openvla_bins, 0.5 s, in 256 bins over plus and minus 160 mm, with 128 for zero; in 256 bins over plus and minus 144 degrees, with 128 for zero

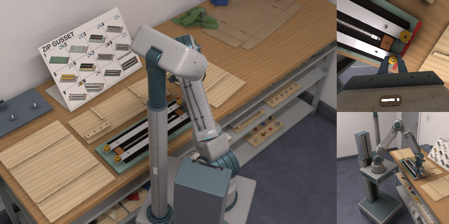R 93 -8 1862, 0 69 73, 33 -68 65, 23. Base. Camera 1379, 0 -69 -72

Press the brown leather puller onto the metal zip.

128 128 128 128 128 128 75 128 128 128
